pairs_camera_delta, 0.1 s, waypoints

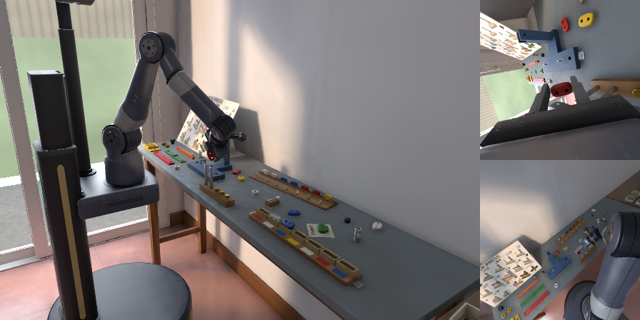R -100 -24 1395, -20 37 91, 44 86 -26, 43. Base. Camera 570, 2 -95 -32

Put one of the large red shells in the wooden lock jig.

position x=+38 y=+30 z=-76 rotation rx=+9.1 ry=+9.6 rz=-9.9 grip=-3 | base forward=+0 left=+0 turn_left=+0.0
